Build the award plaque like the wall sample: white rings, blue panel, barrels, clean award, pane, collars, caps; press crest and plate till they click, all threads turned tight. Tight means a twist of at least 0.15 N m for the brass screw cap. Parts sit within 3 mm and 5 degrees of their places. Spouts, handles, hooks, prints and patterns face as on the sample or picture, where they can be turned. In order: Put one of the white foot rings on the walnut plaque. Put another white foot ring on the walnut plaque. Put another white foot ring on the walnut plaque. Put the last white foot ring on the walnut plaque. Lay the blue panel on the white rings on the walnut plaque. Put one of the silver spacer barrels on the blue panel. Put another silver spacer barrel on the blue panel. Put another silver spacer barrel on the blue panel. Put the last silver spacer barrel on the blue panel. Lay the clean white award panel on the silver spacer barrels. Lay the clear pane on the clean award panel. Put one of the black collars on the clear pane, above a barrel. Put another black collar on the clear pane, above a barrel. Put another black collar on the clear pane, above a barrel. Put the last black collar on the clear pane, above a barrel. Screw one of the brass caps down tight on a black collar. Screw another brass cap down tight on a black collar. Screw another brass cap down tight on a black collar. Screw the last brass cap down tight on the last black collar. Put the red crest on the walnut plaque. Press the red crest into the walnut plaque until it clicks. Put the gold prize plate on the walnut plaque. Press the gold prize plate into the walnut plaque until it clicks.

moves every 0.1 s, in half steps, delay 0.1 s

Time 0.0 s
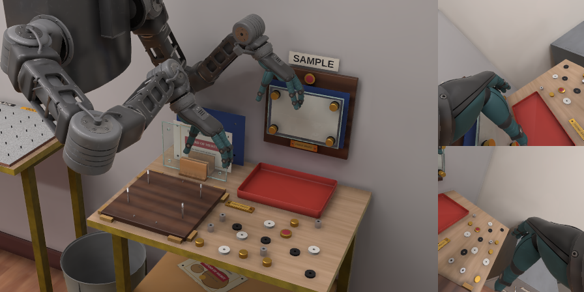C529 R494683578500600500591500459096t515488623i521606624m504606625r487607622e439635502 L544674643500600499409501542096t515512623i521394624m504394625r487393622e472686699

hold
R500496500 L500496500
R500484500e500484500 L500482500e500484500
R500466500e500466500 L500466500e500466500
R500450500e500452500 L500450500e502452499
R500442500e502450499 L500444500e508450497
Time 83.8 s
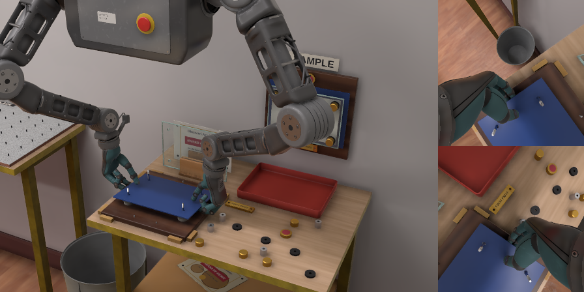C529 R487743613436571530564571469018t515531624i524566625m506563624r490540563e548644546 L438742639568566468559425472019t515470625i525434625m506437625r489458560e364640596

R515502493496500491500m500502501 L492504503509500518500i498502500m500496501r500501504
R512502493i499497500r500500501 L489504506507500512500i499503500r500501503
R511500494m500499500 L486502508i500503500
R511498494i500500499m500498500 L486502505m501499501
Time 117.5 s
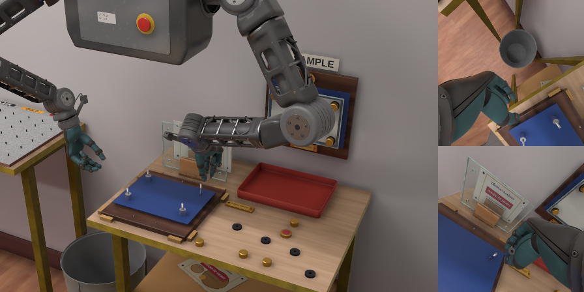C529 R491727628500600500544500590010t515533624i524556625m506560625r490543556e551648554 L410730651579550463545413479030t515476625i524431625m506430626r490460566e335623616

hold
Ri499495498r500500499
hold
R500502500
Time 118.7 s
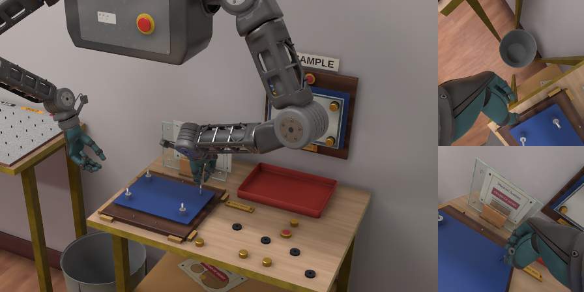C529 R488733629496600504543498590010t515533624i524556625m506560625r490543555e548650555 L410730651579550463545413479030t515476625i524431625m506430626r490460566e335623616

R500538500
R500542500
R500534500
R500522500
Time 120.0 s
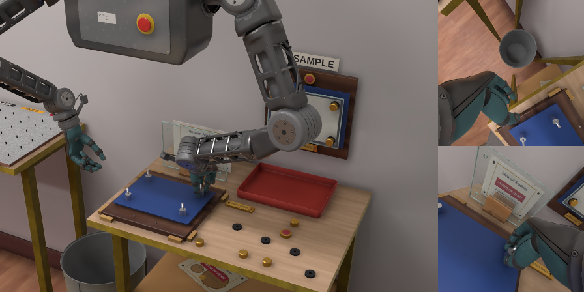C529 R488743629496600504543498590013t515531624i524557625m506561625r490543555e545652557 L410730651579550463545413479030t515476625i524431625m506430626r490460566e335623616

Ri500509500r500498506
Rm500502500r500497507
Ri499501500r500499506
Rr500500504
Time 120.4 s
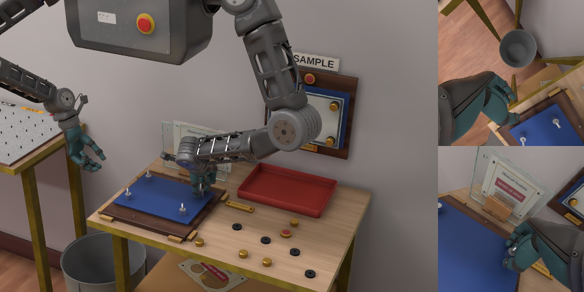C529 R488743629496600504543498590025t515526624i524567625m506567625r490540562e545652557 L410730651579550463545413479030t515476625i524431625m506430626r490460566e335623616

Rr500500503
R500496500m501500500e506498505
R500486500t501499500
R500478500t501501500
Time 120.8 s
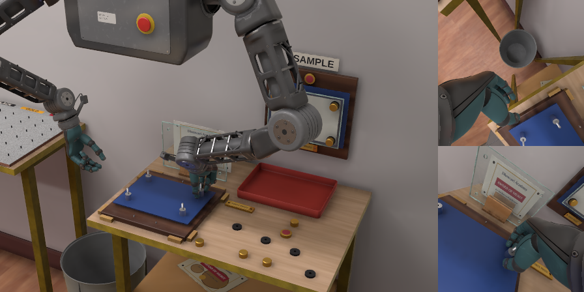C529 R488742629496600504543498590025t515526624i524566625m506566625r490540566e545652557 L410730650579550463545413479030t515476625i524431625m506430626r490460566e335623616

R500476500t500501500
R500468500
R501458504t500501500
R501442514t500502500m500499500
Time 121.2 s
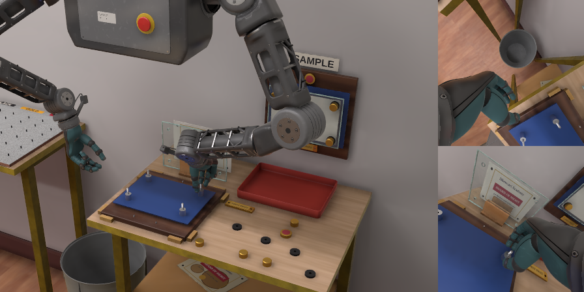C529 R488737629496600504543498590025t515526624i524566625m507566625r490540566e547651556 L410730651579550463545413479030t515476625i524431625m506430626r490460566e335623616

R502428536t500506499i500498500m500497499r500500499
R503416556502500499500t500501500i500499500m500499500r500500501e512504519
R502416569t500505499i500498500m500498500r500500499
R501420574500500497500t500499500i499500500m500501500r500500501
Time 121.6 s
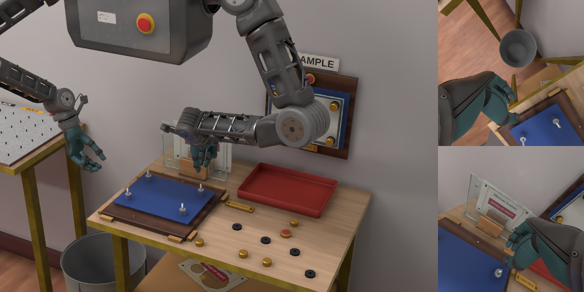C529 R488722637496600505543497590020t515530624i524565625m507564625r490540566e549650557 L410730651579550463545413479030t515476625i524431625m506430626r490460566e335623616

R500424578500500497500t500504499i500498499m500498499r500500499
R497432585500500497500t500499500i500499500m500499500r500500501
R496442591500500497500t500504500i500498500m500498500r500500499e475530562
R494458598502500496500t500505499i500497500m499497500r500500497e470532573
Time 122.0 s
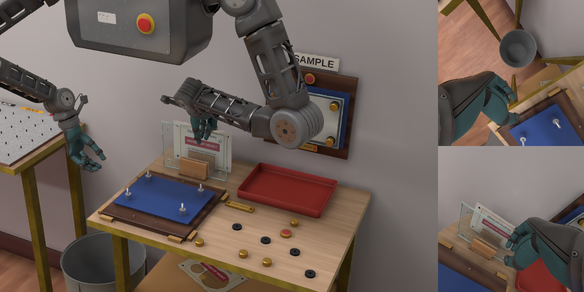C529 R488708653498600505543497590016t515532623i524563625m507563625r490540566e547654564 L410730650579550463545413479030t515476625i524431625m506430626r490460566e335623616

R495476602502500496500t500506499e468528580
R497500601501500494500t500498500i500501500m500500501r500500501
R503524596t500495502r500500503
R505538576502500496500i500501501 L500500500
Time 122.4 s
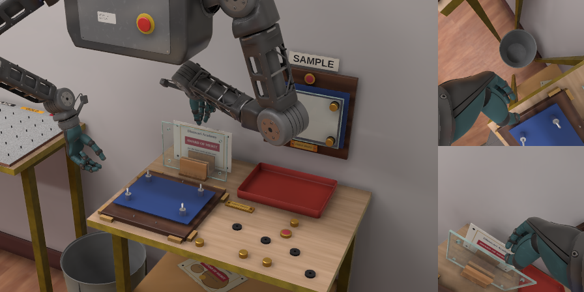C529 R487704673501600505543495590011t515535623i523562625m506561625r490540564e541660579 L410730651579550463545413479030t515476625i524431625m506430626r490460566e335623616

R508536550m500501500
R505524524
R502510509500500500500
R500502503
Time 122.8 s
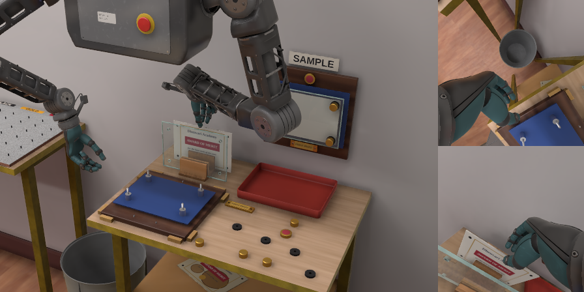C529 R488710682502600506543494590016t515531625i523562626m506562625r490540566e537661587 L410730651579550463545413479030t515476625i524431625m506430626r490460566e335623616

hold
hold
Re509498506
Re528492524
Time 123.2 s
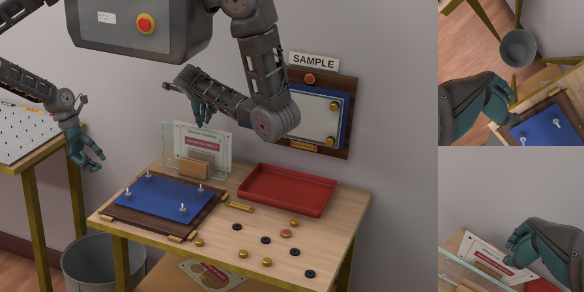C529 R488710682502600506543494590016t515531625i523562626m506562625r490540566e537662587 L410730650579550463545413479030t515476625i524431625m506430626r490460566e335623616

Re546484543
R501498502e553478553
Re551474557
Re548470559
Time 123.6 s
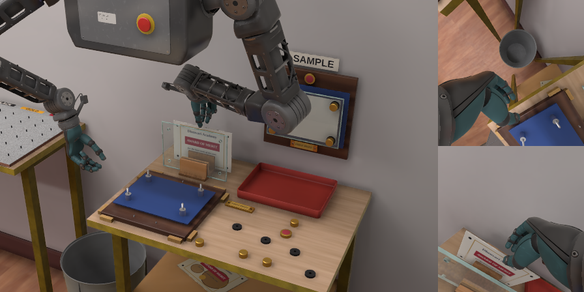C529 R488710682503600506543493590016t515531625i523562626m506562625r490540566e544659594 L410730651579550463545413479030t515476625i524431625m506430626r490460566e335623616

Re543468560
Re539466561
Re535464562
Re530462563
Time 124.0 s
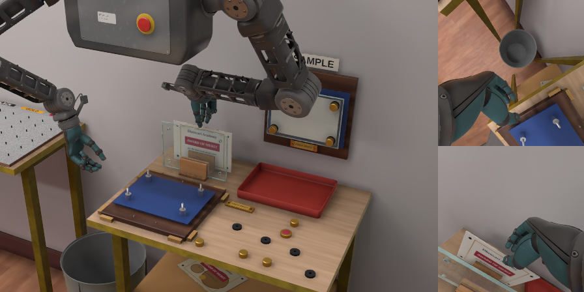C529 R488710682503600506543493590016t515531625i523562626m506562625r490540566e553653606 L410730650579550463545413479030t515476625i524431625m506430626r490460566e335623616

Re525460562
Re519460558
hold
hold
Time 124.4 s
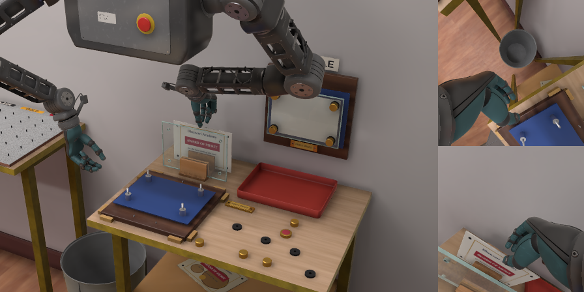C529 R488710682503600506542493590016t515531625i523562626m506562625r490540566e558645618 L410730651579550463545413479030t515476625i524431625m506430626r490460566e335622616

hold
hold
R500500503
R501510502
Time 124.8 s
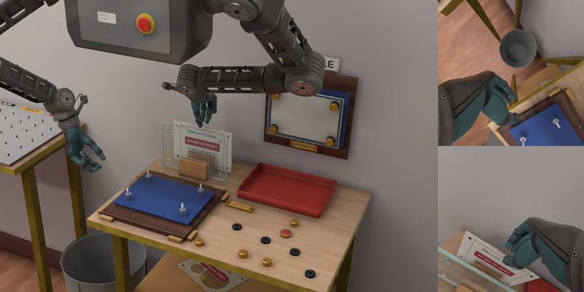C529 R488710682503600506543494590016t515531625i523562626m506562625r490540566e558644620 L410730651579550463545413479030t515476625i524431625m506430626r490460566e335622616

R502520503
R503530500e497502502
R500532500t500507500i500494500m500495500
R500528500
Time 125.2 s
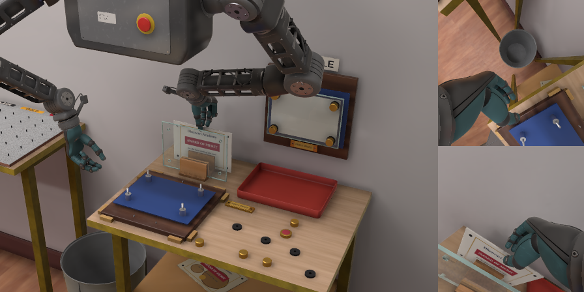C529 R489715682503600506542494590016t515531625i523562626m506562625r490540566e558644620 L410730650579550463545413479030t515476625i524431625m506430626r490460566e335623616

R498520501t500507500i500493500m500495500
R500512500t500506500i500493500m500495500
Rt500501499m500495500
Rt500500499i500496499m500495500
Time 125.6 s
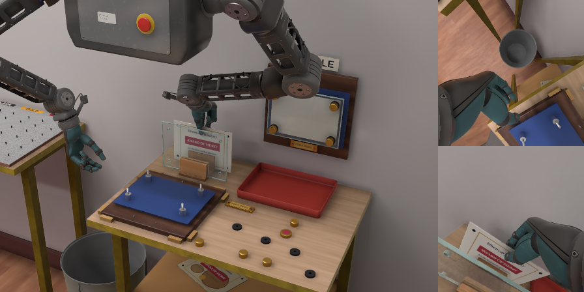C529 R488718683503600506542494590001t515539625i524554627m506555626r490540566e556645620 L410730650579550463545413479030t515476625i524431625m506430626r490460566e335623616

Rt501511496i499493497m500497498
R500500500t503529488i497487494m499491494r500500497
R500498500t505542478i494481491m498485490
R500496500t506543475i493478489m498483489r500500497
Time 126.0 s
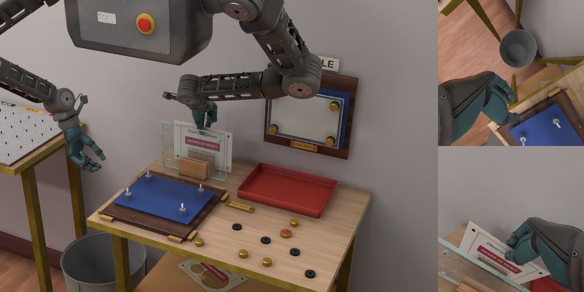C529 R489719682503600506543494590000t516540624i525552626m506553625r490540564e556645620 L410730650579550463545413479030t515476625i524431625m506430626r490460566e335623616

R498492501t505541475i492477488r500500497
R500490503r500500497
R500480500498500501500t506540476i493476488m497482489r500500497
R500462497495500504500
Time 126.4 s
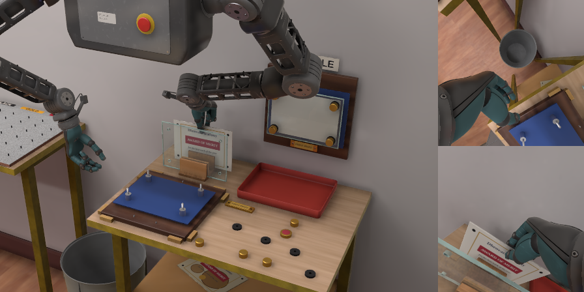C529 R488717682503600506543494590000t515542624i524553626m507553625r490540561e557645620 L410730650579550463545413479030t515476625i524431625m506430626r490460566e335623616

R498440494494500505500r500501497e519482505
R497426492491500504500e520480510
R494410492e520478513
R494396489r500501498e518480514
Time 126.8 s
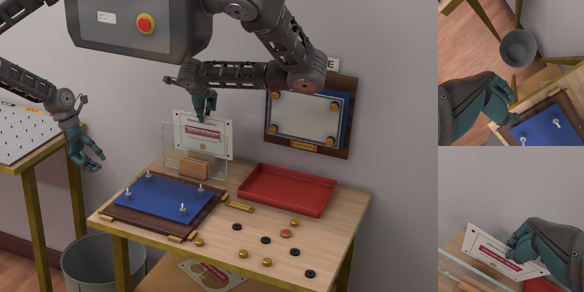C529 R488705681500600501543499590000t515541624i524552626m507553625r490541557e560642621 L410730651579550463545413479030t515476625i524431625m506430626r490460566e335622616

R493386488e513478517
R494384489e510480520
R495394486495500504500e507480520
R494412482487504510500
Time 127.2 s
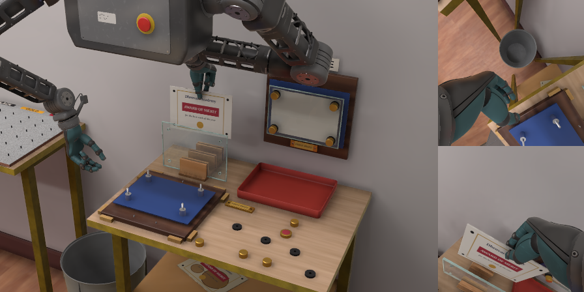C529 R487683679500600501543500590000t515541624i524552626m507553625r490542556e563638624 L410730650579550463545413479030t515476625i524431625m506430626r490460566e335622616

R492440473479508516500
R489472466475510519500
R488500461471510522500 L502500499499506498500
R488516459471512525500 L506498501499514496500
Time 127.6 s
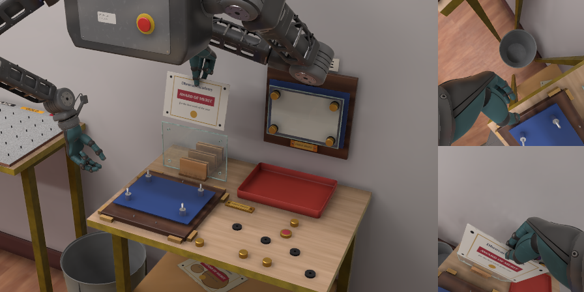C529 R485673672488598487546517587000t515541624i524552626m507553625r490542556e563638624 L410730650579550463545413479030t515476625i524431625m506430625r490460566e335623616

R486528458469512526500 L511496504498522491500
R483538455469512526500 L516494505496530488500
R483546455468510524500e503518458 L521494504493536485500
R485552454471510525500e505516454 L524494505493538485500
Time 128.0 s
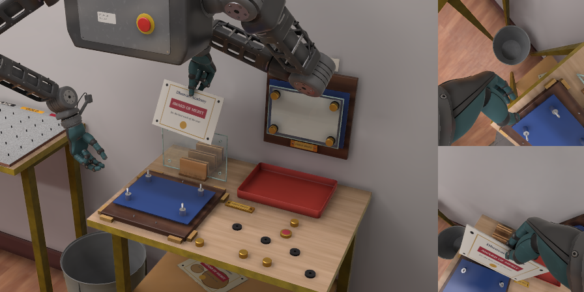C529 R481679663470590468548543577000t515541624i524552626m507553625r490542556e562643617 L413729650574544449535410474030t515476625i524431625m506430626r490460566e333624623

R486556453471512525500e505514451 L524494502492536483500
R484560449471512525500 L524494502491536484500
R482562451469512526500 L527494502489534483500
R482564451469512526500 L531492504488534481500
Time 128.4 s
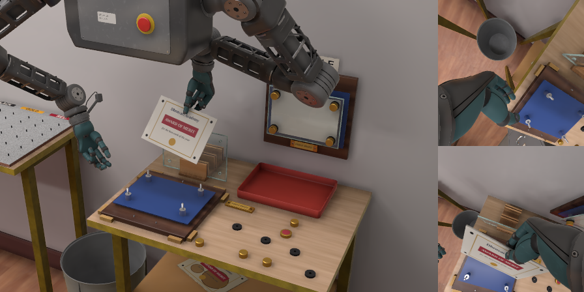C529 R477690652453575454544565562000t515541624i524552626m507553625r490542556e563646607 L417728650563533430518406472030t515476625i524431625m506430626r490460566e334628633

R484564452471512525500 L534490502486532478500
R484562452471512525500 L537490502485528477500
R484562452471510525500 L540490500482522473500
R484560452471510525500 L544488499481516469500
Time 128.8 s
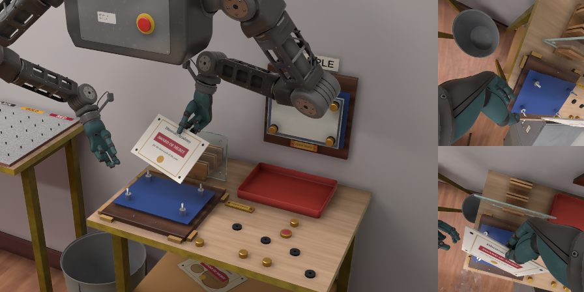C529 R473702642437555445535583543000t515541624i524552626m507553625r490542556e562649597 L424725650550517415498402480030t515476625i524431625m506430626r490460566e340636641

R484556452471512525500 L546486498483504468500
R485552454471512525500 L544486499484492467500
R486546458471510522500 L538488496485486471500
R489536466476508518500 L529492495490484477500
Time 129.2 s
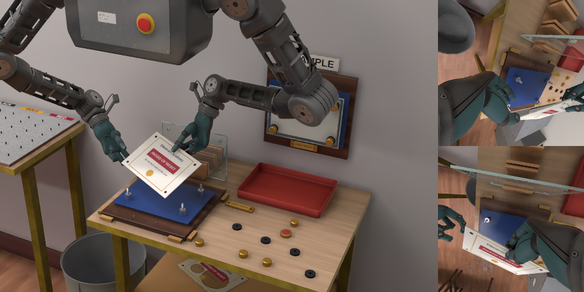C529 R469712633426532441523595522000t515541624i524552626m507553625r490542556e560651590 L432721649551495414475404491030t515476625i524431625m506430626r490460566e347643641

R491522479485506514500 L519494498495486486500
R497510490493504508500t508541475r500501500 L506498498498492494500
hold
hold
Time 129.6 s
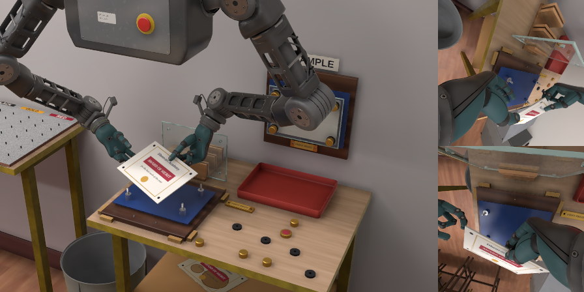C529 R468716629422520441516598513000t515541624i524552626m507553625r490543556e558652587 L436720649556488418468406492030t515476625i524431625m506430626r490460566e349645637

hold
L506498488504498502500t500494500i500505500m500505500
L511494479510494503500
L514492469510494503500i500505500m500505500
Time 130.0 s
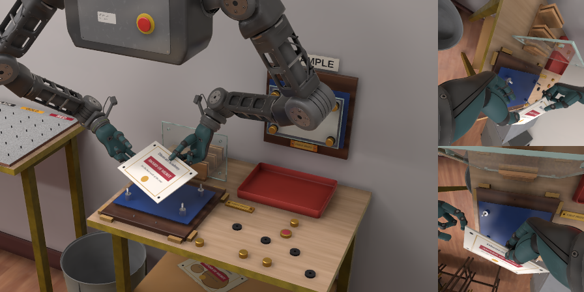C529 R468716629422521441516598513000t515541624i524552626m507553625r490543556e558652587 L437720648557490418468406490025t515473625i524433625m506433626r490460566e349645637

R499500498 L517492469508494501500t500495499i500502500m500502499
L521496469t500499500i500501500m500501500
L524500469501498502500t500495500i500505500m500505500
L519502478
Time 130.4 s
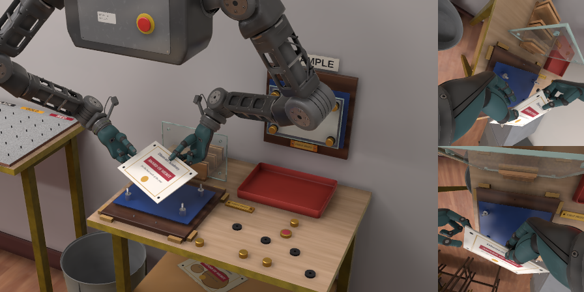C529 R468716629422521441516598513000t515541624i524552626m507553625r490543556e558652587 L440719642560494420470406484017t515469625i524437625m506436625r490460566e347643632

L512502486t500495500i500505500m500505500
L506502491t500495500i500505500m500505500
L505500494t500495500i500505500m500505500
L503500498t500495500i500506500m500505500
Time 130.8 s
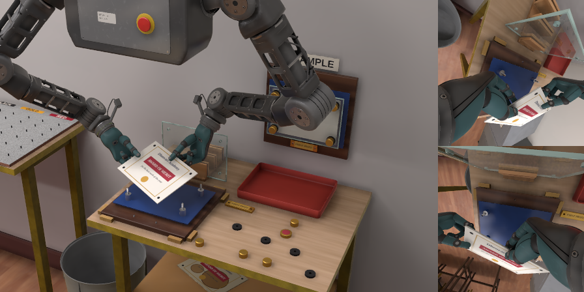C529 R468716629422521441516598513000t515541624i524552626m507553625r490543556e558652587 L443719639560494420470406485004t515463625i524443626m506443626r490460566e348643630

Lt500495500i500506500m500505500
Lt501484494i498507497m500506496r500500499
Lt504468484i496513493m499513492r500500497
Lt506458474i495518489m499518488
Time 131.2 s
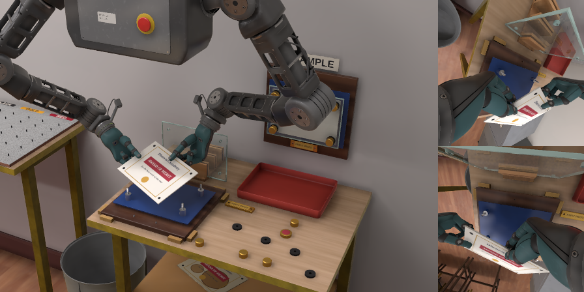C529 R468716629422521441516598513000t515541624i524552626m507553624r490543556e558652587 L443719639560494420470406485000t515460625i524447626m506446625r490460565e348643630

Rt504523490i496488495m499491495 Lt506461475i496520489m499519488r500500497
Rt499500500i500499500m500500501 Lt506461476i496521489m500520488r500500497
Rt500498500i500502500m500502500
Rt500496500i500504500m500504500 Lr500500497
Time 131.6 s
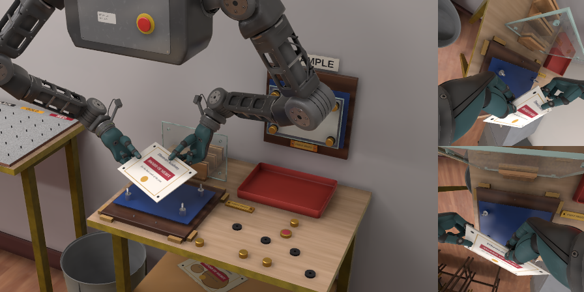C529 R468716629422521441516598513000t515539625i524553627m507554625r490543556e558652587 L443719639560494420470406484000t515458624i522447625m506446625r490459561e348643630

Rt500491499i501511499m500510499r500499502
Rt500490499i501514499m500510500r500499505 Lr500499497
Rt500494500i500512496m499505501r500499505
Rt500499500i499505498r500499506
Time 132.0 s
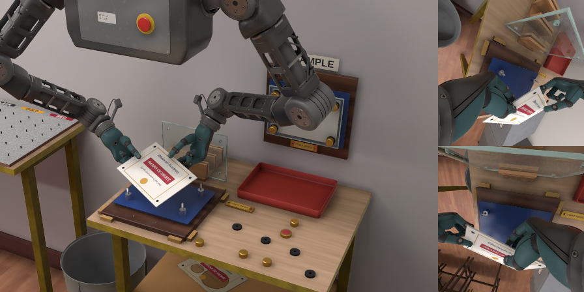C529 R468716629422520441516598513019t515530624i525564626m507565625r490542559e558652587 L443719639560494420470406484000t515458624i522446625m505446625r490459558e348643630

Ri499499500r500499505 Lr500499499
Ri500496501r500499504
R506498505
R518496514m500498499
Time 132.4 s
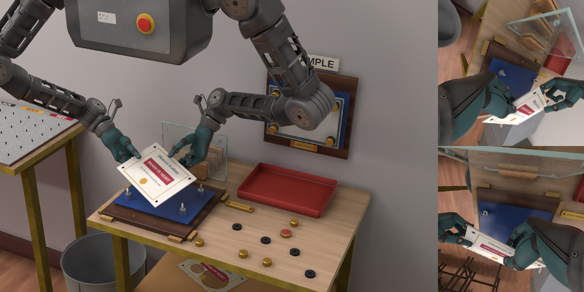C529 R468716629422520441516598513019t515530624i524564625m506564626r490540565e558652587 L443719639560495420470406484000t515458624i522446625m505447625r490458556e348643630

R531494521500502500500
R544494524499506498500
R557498519500516497500e533478487 L499502498498496501500
R571506514501528494500 L498506494494490505500
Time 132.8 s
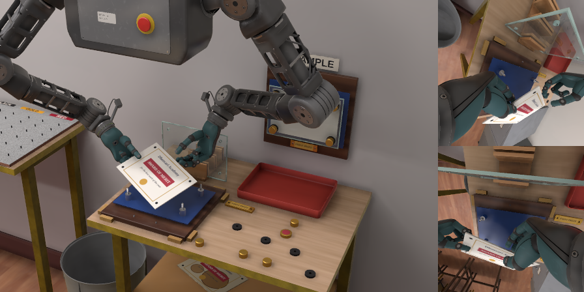C529 R474715633420521444517598512018t515530624i524563625m506563625r490540566e560651587 L443719639560495420471406484000t515458624i522446625m505447625r490458556e348643630

R576514505501536494500m500501500 L496510491488482507500
R572518498500540493500 L494512489483474511500
R564520494501540494500 L493516490481470512500
R556524487501540494500 L493516490481468512500
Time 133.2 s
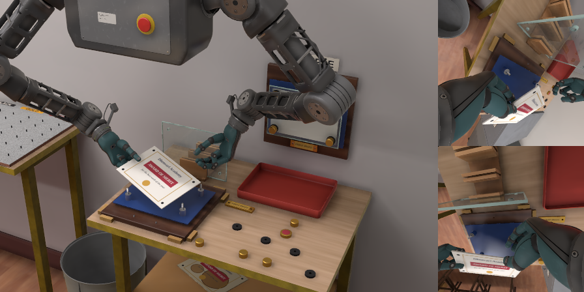C529 R488717635410525465524597507018t515530624i524563625m506563625r490540566e568645579 L442721638571493430478403489000t515458624i522446625m505447625r490458556e347642627

R548526481501540494500 L494516489481468512500
R538528471500542493500 L493514488480468513500
R528528464500542493500 L494514489481470512500
R518528458500540493500 L496512491486476511500
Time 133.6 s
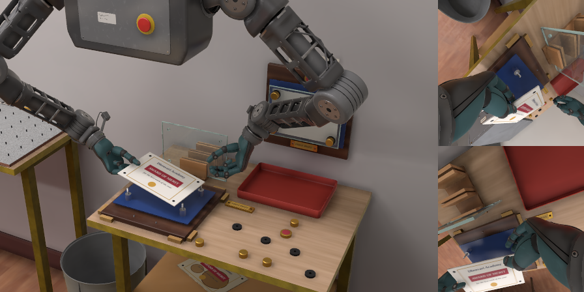C529 R497723632405529491529596500018t515530624i524563625m506564625r490540566e572638568 L442725637585491448489401498000t515458624i522446625m505447625r490458556e347640620

R508528451501540494500 L497508492490484507500
R497526444501540494500
R485524434500540493500
R475520428501540492500
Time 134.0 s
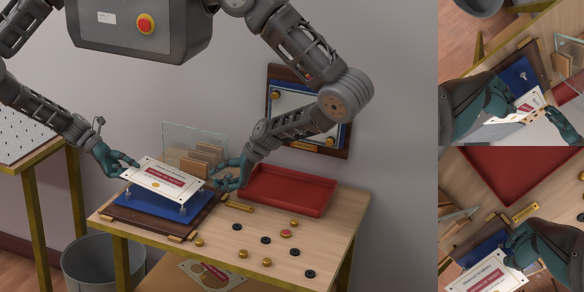C529 R499729623407533518532594491018t515530624i524563625m506564625r490540566e572632557 L441726636590493457493400503000t515458624i522446625m505447625r490458556e347639616

R469516430501536494500
R472510441500528497500
R482506463500518497500
hold
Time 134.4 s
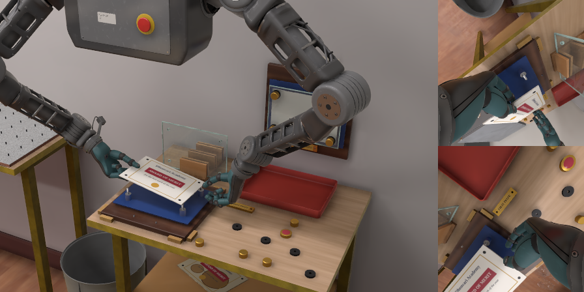C529 R494731611415536538532593484018t515530624i524563625m506564625r490540566e567629545 L441726636590493457493400503000t515458624i522446625m505447625r490458556e347639616

hold
hold
hold
hold
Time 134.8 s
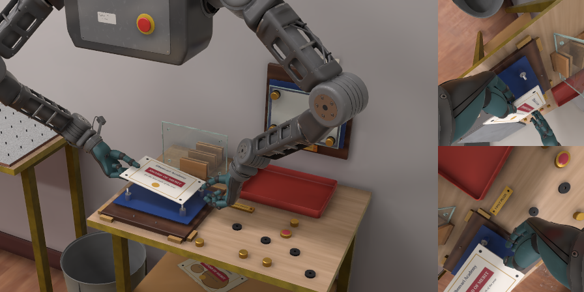C529 R493732610416537540533593484018t515530624i524563625m506564625r490540566e565629542 L441726636590493457493400503000t515458624i522446625m505447625r490458556e347639616

R500500500
L501498502
hold
hold
L500498500
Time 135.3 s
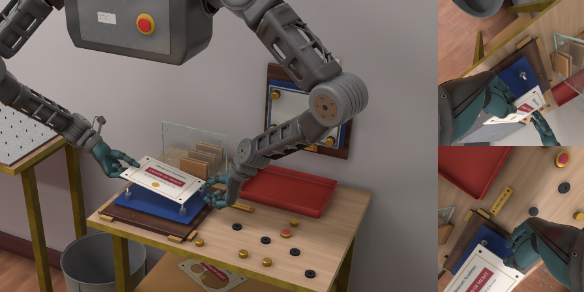C529 R493732610416537539533593484018t515530624i524563625m506564625r490540566e565629542 L441726636590493457493400503000t515458624i522446625m505447625r490458556e347639616

hold
hold
R491506502501500504500
R482514503500502507500
R476520505500504510500
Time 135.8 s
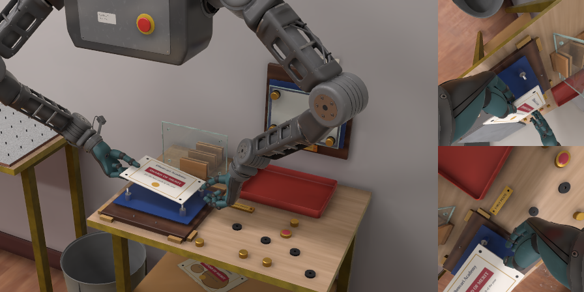C529 R493732610415536540532593484018t515530624i524563625m506564625r490540566e565629543 L441726636590493457493400503000t515458624i522446625m505447625r490458556e347639616

R474522505499504511500
R472514509500502510500
R470506513499500506500
R470500513
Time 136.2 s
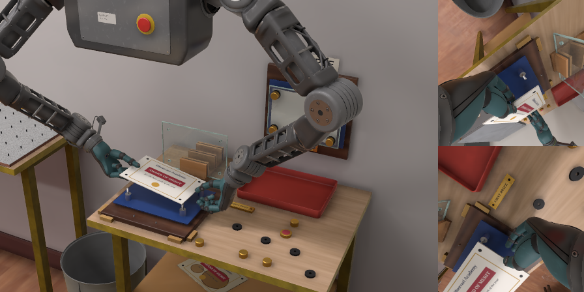C529 R488735611414530541525595483018t515530624i524563625m506564625r490540566e563634545 L441726636590493457493400503000t515458624i522446625m505447625r490458556e347639616

R473498513t500504500i500496500m500496500
R480496510
R488496507t500504500i499496500m500495500 Lt505460476m499519489r500499499
R492498503t500504500i499496500m500495500
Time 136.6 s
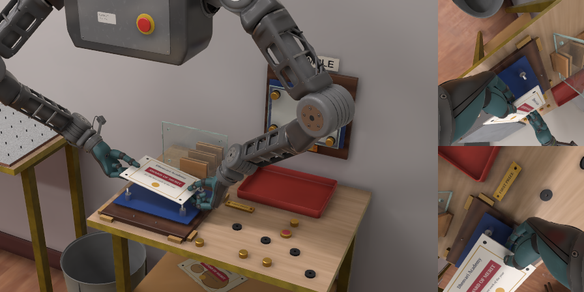C529 R482735614414529541524596483013t515533624i524560625m506561625r490540566e559637545 L441726636590493457493400503000t515458624i522446625m505447625r490458556e347639616

R494500502t500504500i500496500m500495500
R496500501t500504500i500496500m500495500
Rt500504500i500496500m500495500
Rt500499500i500495500m500499500
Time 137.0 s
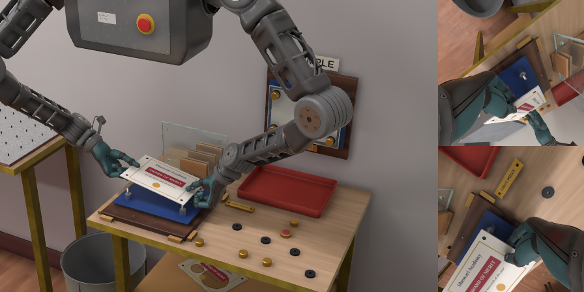C529 R481735614414529541524595483003t515537624i524556625m506555625r490540566e558637545 L441726636590493457493400503000t515458624i522446625m506446625r490457555e347639616

Rt500502499i500499500m500499499
Rt500508498i499498499m500497498
Rt501514496i499497498m500494498r500500497 L500500500500498500500t503466482i498516493m499516492
R500498500500500497500t501515495i498494498m499493497 L500502500502498503500t502472486i498513494m499513493
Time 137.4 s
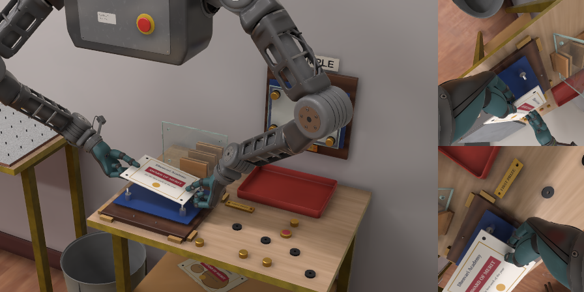C529 R481735614414529541524596483002t515537624i524554626m506554625r490540566e558637545 L441726636590493457493400503000t515459624i522447625m506446625r490457555e347639616

R500496500498500494500i499494497m499492496r500500497 L500504500506500511500t501476489i497510496m500511495
R502496499497500492500i499493497m499491495r500500497 L500506500511500517500t501478490i496507497m500509495
R500496500497500492500 L498506501511500521500t500480492m499509496
R502496499498500491500r500500497e491498492 L500506500511500521500t500482493m499508496
